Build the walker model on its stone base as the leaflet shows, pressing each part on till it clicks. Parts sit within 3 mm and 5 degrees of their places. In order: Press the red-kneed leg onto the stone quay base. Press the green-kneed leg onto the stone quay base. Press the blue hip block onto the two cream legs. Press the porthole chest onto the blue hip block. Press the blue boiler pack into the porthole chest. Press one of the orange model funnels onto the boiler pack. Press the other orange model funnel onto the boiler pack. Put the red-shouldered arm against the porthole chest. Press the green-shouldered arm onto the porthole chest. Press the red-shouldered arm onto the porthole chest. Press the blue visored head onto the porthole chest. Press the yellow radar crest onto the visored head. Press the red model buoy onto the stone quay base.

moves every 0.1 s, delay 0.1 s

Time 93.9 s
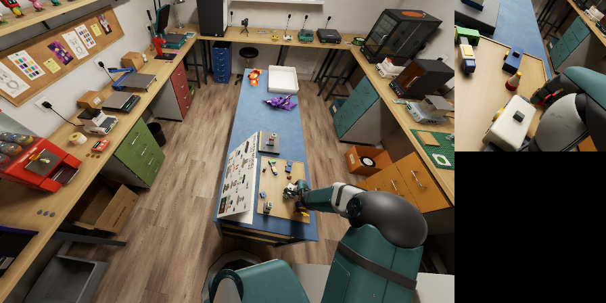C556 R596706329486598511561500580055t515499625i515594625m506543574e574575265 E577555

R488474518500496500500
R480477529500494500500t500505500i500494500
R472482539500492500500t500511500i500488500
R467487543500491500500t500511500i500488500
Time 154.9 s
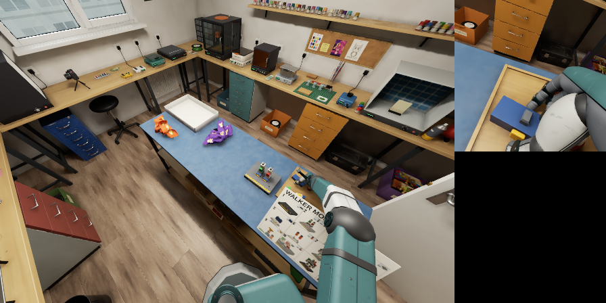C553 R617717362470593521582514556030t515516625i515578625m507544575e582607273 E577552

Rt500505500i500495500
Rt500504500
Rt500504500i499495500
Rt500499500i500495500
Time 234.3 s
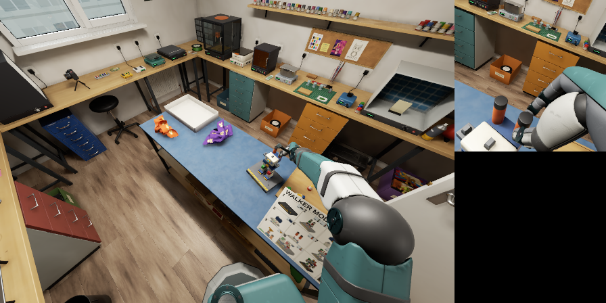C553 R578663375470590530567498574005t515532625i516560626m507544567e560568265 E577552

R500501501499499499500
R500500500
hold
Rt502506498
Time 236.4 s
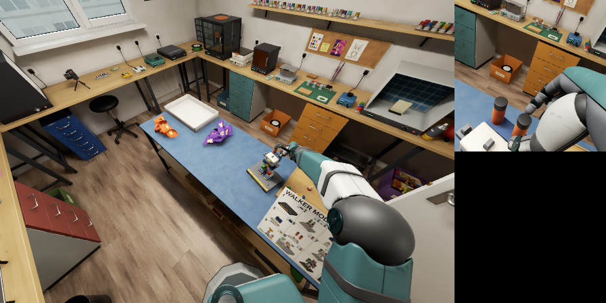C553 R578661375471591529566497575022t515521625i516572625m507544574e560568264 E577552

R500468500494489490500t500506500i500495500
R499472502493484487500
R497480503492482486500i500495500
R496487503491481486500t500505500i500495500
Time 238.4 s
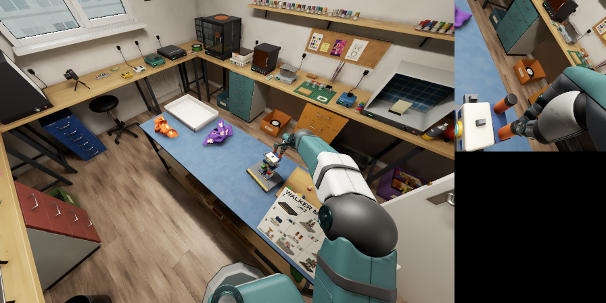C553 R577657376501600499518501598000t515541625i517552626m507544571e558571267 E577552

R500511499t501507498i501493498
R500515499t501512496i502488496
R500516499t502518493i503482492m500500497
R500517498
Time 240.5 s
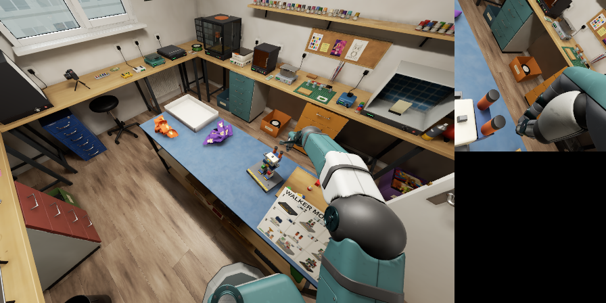C553 R585654375500600499524501597000t514541625i517550625m507545562e561570266 E577552

R552518491501510501500t500486500i498515501m500498508
R553521489501511502500t500479500i498524501m500498512
R553522488501511502500t500481500i499520499m499500508
R552523486501511501500i499512499
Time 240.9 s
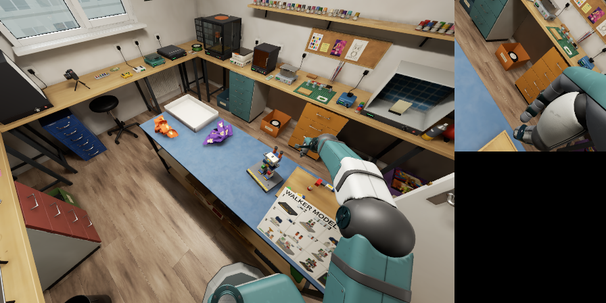C553 R605661372498600500538501592007t515531624i516563627m507544568e570576267 E577552

R551523485501510501500m500500502
R550525483501510501500t500499500m500500502
R549526483501510501500
R548527481502510501500i500499500m500500501
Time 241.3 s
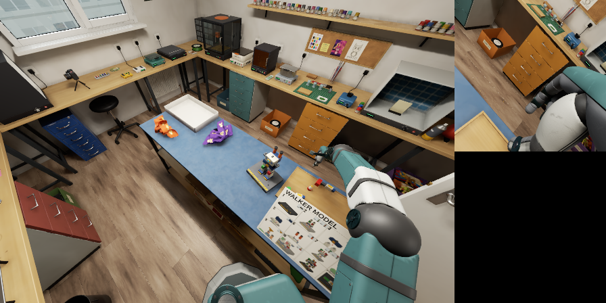C553 R626671366495600502552501586025t515519624i515574626m506544573e580583266 E577552

R547528481502510501500t500501500
R545530480501510501500
R542532480501509501500
R536533481501508501500
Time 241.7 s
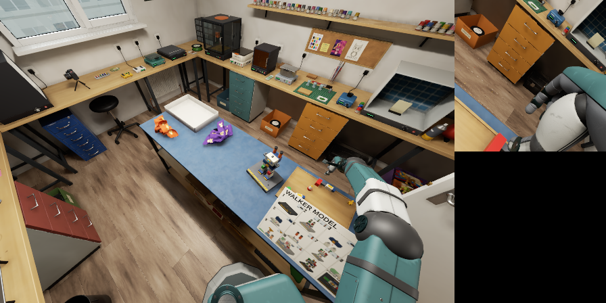C553 R645683359494600504563501577024t515520624i515574626m506544574e589593265 E577552

R530532483501507501500
R521530488501504500500
R513527493501502499500
R506517497
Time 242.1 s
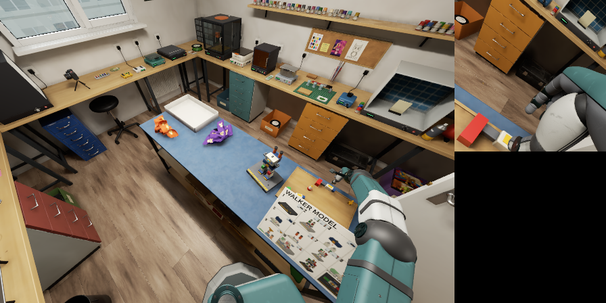C553 R657696353493600506571501571024t515520624i515574626m506544574e595605264 E577552

hold
R501499499500500500500
hold
hold
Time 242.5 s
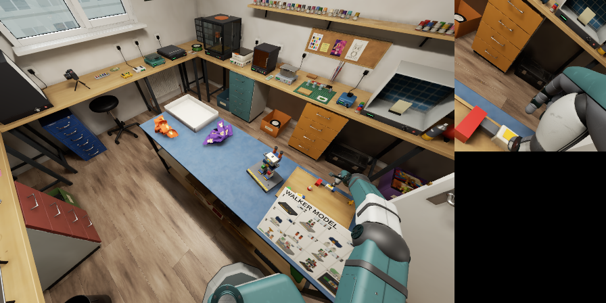C553 R659700352493600507571500570024t515520624i515574626m506544574e596608264 E577552

R499511500
R499521501
R499528502
R499528502
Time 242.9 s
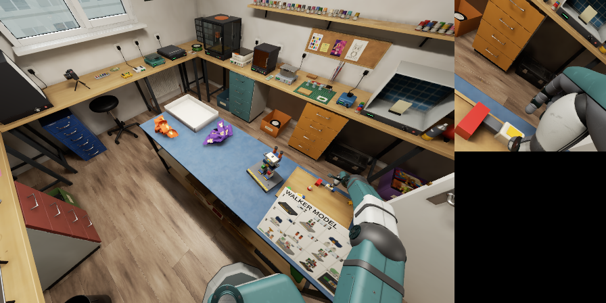C553 R659705352493600506571501570024t515520624i515574626m506544574e596612264 E577552

R499525501
R499519500
R499510500
hold
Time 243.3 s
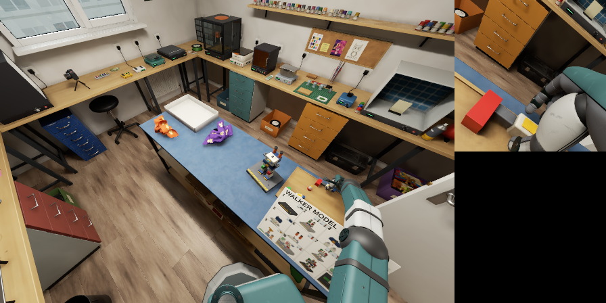C553 R658715353493600506571501570024t515520624i515574626m506544574e596623264 E577552

hold
hold
Rt500504500i500494499
hold
Rt500504500i500494500
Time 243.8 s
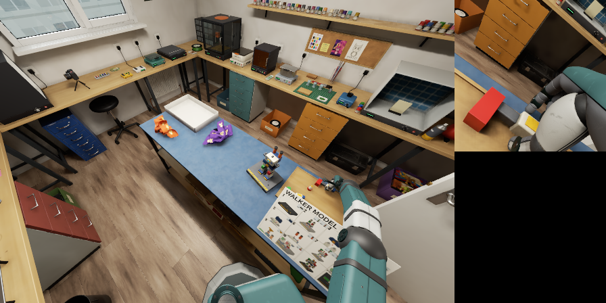C553 R658716353493600507571500571023t515521624i515573626m506544574e596623264 E577552

Rt500504500i500496500
Ri500496500
Rt500504500i500495500
Rt500504500
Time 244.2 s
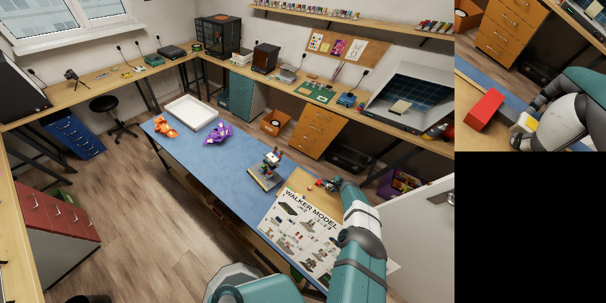C553 R658715353493600507571500571014t515526624i515566625m506544574e596623264 E577552

Rt500504500i500496500
Rt500504500i500495500
Rt500501499i500497499
Rm500500499
Rm500500498
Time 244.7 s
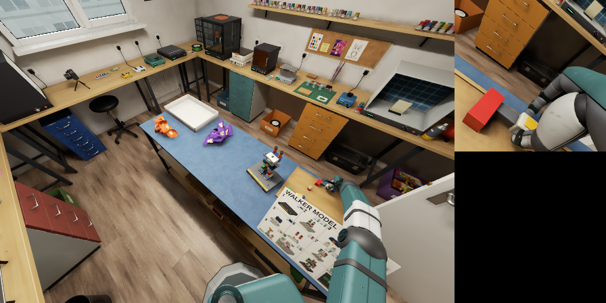C553 R658715353493600507571500571010t515529625i515563626m506544574e596623264 E577552

Rt500502500i500499500
hold
hold
R500498498m500500499
R501497495
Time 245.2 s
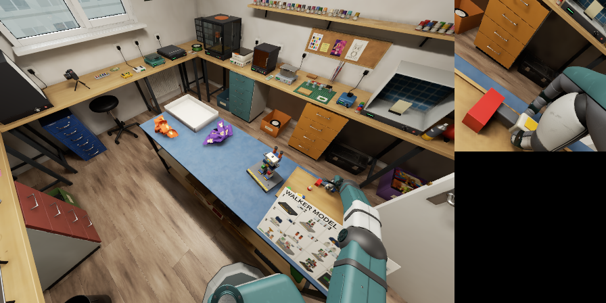C553 R658715353493600507571500571010t515528624i515563626m506544572e596623264 E577552

R501497489500501500500
R501498483500502500500
R501499480500502500500
R502501480500502500500
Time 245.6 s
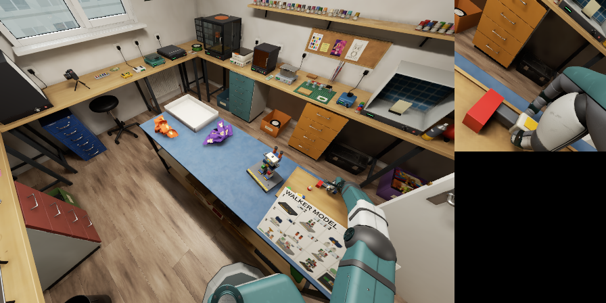C553 R658715349493600507572500570010t515528624i515563626m506544571e597616263 E577552

R502502485
R501503492499500500500
R499503497497495498500
R499501501495490495500
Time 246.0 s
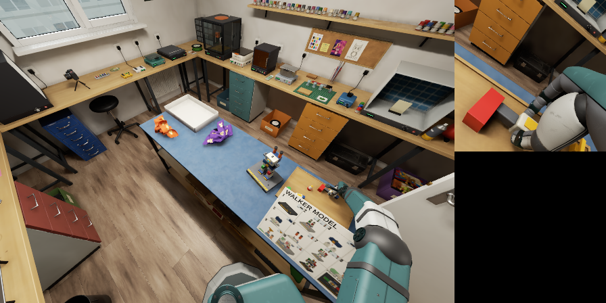C553 R659715343494600507573500568010t515528624i515563626m506544571e598611262 E577552

R498500503493485493500
R497500504492482491500
R496500504492480489500
R496501503493480488500
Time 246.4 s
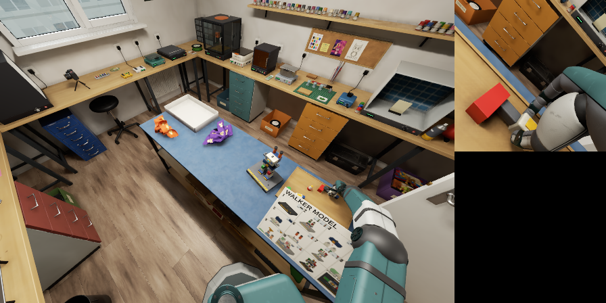C553 R659716343503600497559500581010t516528624i515563626m506544571e598612263 E577552

R496501503494480487500
R495501503494480486500
R495501503495480485500
R494501502496481484500
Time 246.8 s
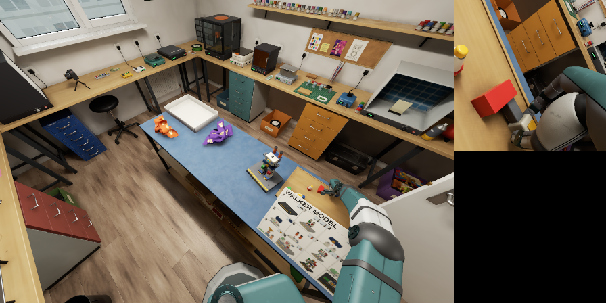C553 R658716344524597491533500594010t516528624i515563626m506544571e596611264 E577552

R495501501497483485500
R495501501498486486500
R496501500499489488500
R497501500499491490500
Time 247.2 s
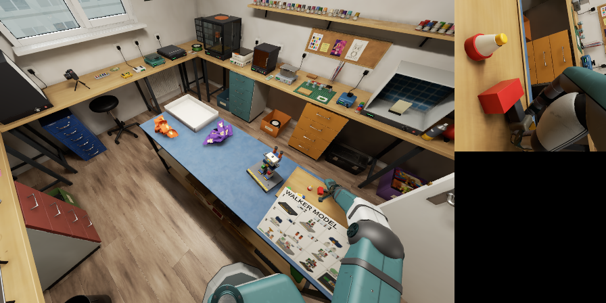C553 R657716345546589496509500600011t516528624i515563626m506544571e594609265 E577552

hold
hold
R500500500500500500500
hold
Rt499501499
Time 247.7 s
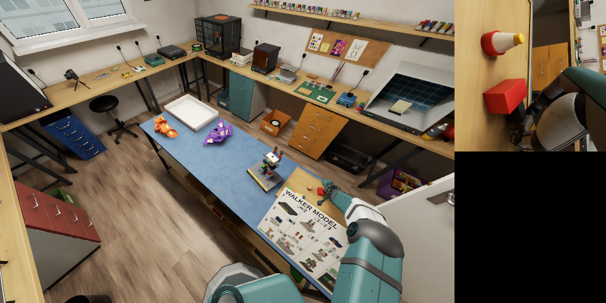C553 R656716345554584499500501600011t515528624i515563626m506544571e594608265 E577552

Rt500501500i500499500
Rt500499500i500501500
Rt500497500i500504500
Rt500495500i500506500
Rt500491500i500511500m500500501
Rt500495500i500508500m500500502
Ri500504500
hold
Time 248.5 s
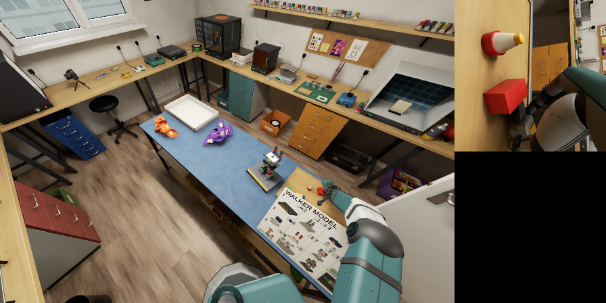C553 R656716345554584499500501600023t515520624i515573626m506544572e594608265 E577552

Rm500499501
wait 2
R500499500499503504500
R501498500497506510500
R502498501496510514500
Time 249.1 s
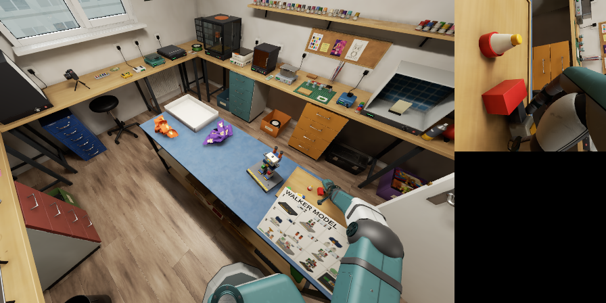C553 R656716345551586497503502600023t515520624i515573626m506543574e594608265 E577552

R502498502495512516500
R502498502494512515500
R502497501494510513500
R501498500496509510500
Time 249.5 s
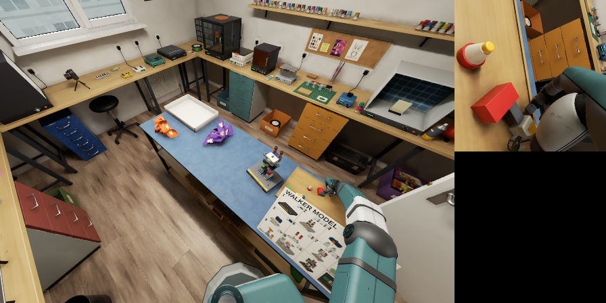C553 R656715345529594483517512598023t515520624i515573626m506543574e595613265 E577552

R501499500497507508500
R501499500498504504500
hold
hold
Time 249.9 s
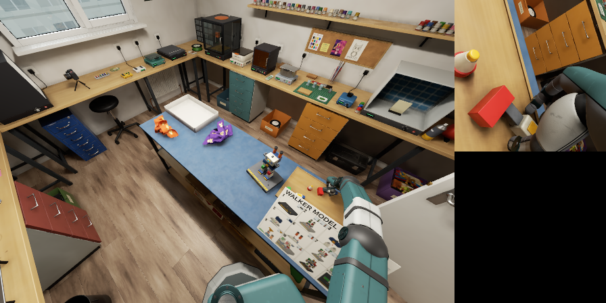C553 R656715345519596477524518595023t515520624i515573626m506543574e595620265 E577552

R500500500500500500500
hold
hold
R499500500
R499501501t500505500i500493499
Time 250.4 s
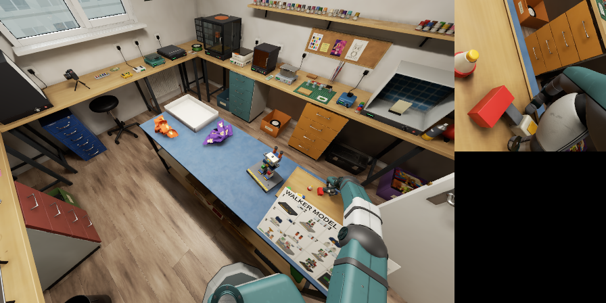C553 R656715345519596477524518595023t515520624i515573626m506543574e595621265 E577552

hold
Rt500505500
Rt500504500i500496500
Rt500504500i500496500
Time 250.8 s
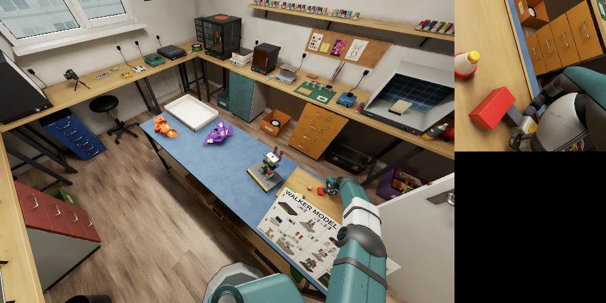C553 R656715345519596477524518595015t515525624i515567625m506543574e595621265 E577552

Rt500504500
Rt500504500i500496500
Rt499504500i500496500
Rt500501500i500499500
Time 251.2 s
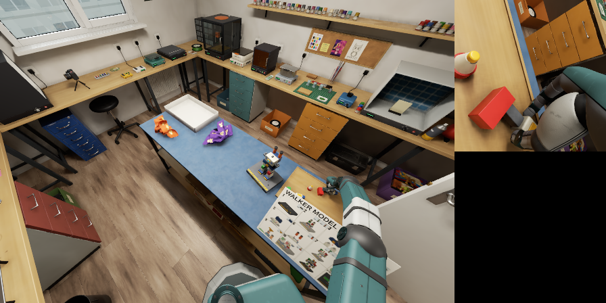C553 R656715345519596478524518595010t515529625i515564626m506543574e595621265 E577552

Rt500501499m500500499
Ri500499499m500500498
Rt500504499i500496499
Rm500500498
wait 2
R499500500499495497500
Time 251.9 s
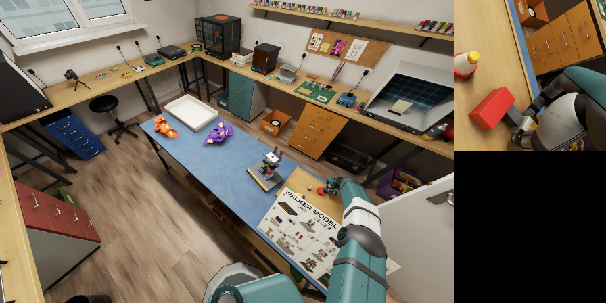C553 R656715345519596478524518595009t515529624i515563625m507543571e595621265 E577552

R498500500499490494500
R497500500499487492500
R496500500499485490500
R496500500499485490500
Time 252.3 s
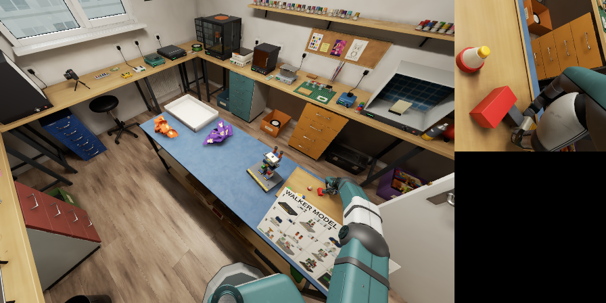C553 R656715346528594479514517597009t515529624i515563625m507543571e594618265 E577552

R495501499499486490500
R496501499500488491500
R497500499500491492500
R499500499500495495500
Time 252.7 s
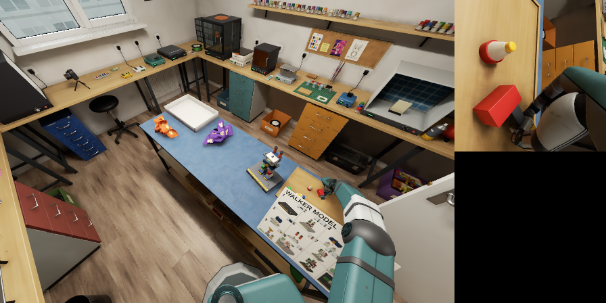C553 R655715346545588486497518598009t515529624i515563625m507543571e593612266 E577552

hold
hold
R500500500500500500500
R500500500500500501500
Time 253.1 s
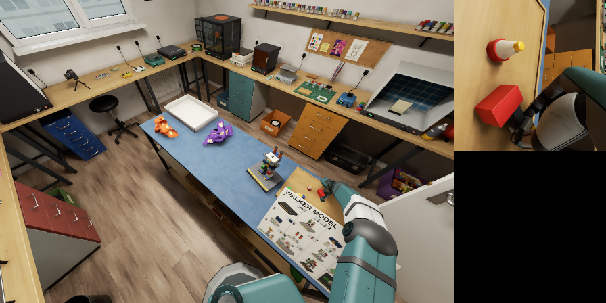C553 R654715346549586488493518598009t515529624i515563625m507543571e593611266 E577552

R501499500500504503500
R502499500500507506500
R503500500500509508500
R502500501500509507500
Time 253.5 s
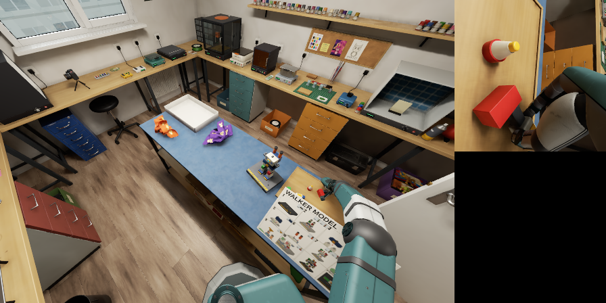C553 R655715346545588486497517598009t515529624i515563625m507543571e593612266 E577552

R501499500500505504500
hold
hold
R500500500
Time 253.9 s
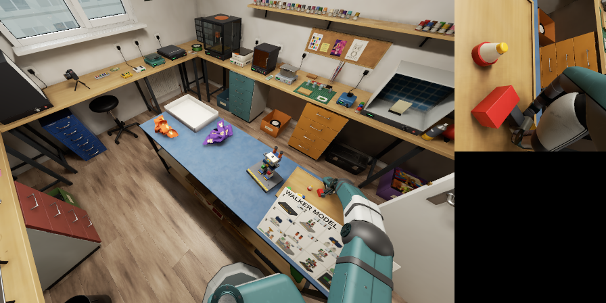C553 R655715346538591482504518598009t515529624i515563625m507543571e594614266 E577552

Rt500505499i500496499
Rt500509498i501492498m500500499
Rt501513497i502488497m500500497
R500497500i502488496
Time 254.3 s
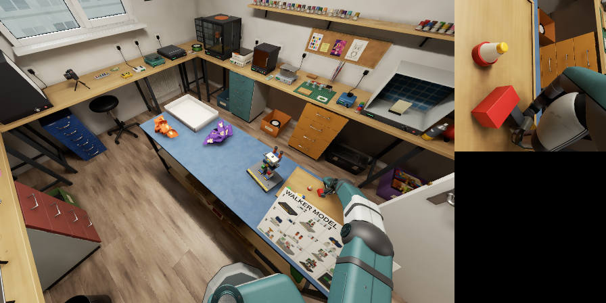C553 R655715346538591482504518598008t515530624i515563625m507543571e594614266 E577552

R500494500i502488496m500500497
R500489500m500500497
R500486500m500500497
R500485500
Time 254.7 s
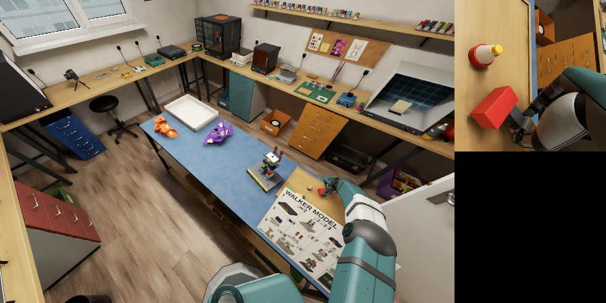C553 R655712346538591482504518598008t515530624i515562625m507543567e594612266 E577552

R500487499m500500497
R500491500
hold
R500499500m500501499
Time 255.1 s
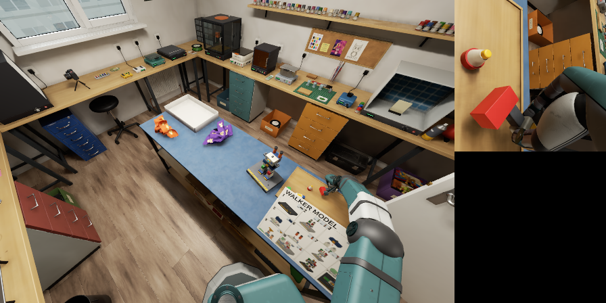C553 R655708346538591482504518598008t515530624i515562625m507544564e593608266 E577552

hold
R500497500
R498487501
R493475502500500501500
R485463504503502502500
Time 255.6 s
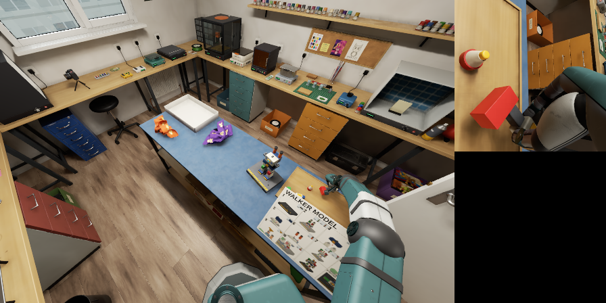C553 R655706346538591482504518598008t515530624i515562625m507544563e593606265 E577552

R478455507506506503500
R471452508510509505500
R465452509512512507500
R461453509514514509500
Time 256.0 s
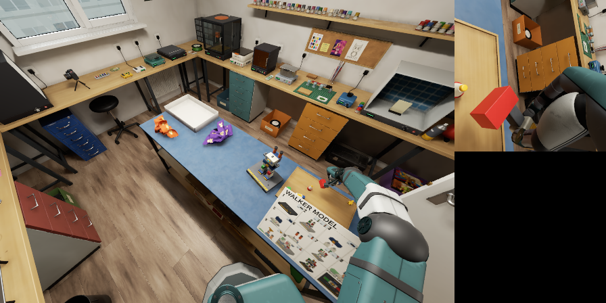C553 R646689349533593488510509599008t515530624i515562625m507544563e588589264 E577552

R460454508515515510500
R458457507516515511500
R457458506517515513500
R456459505518515514500
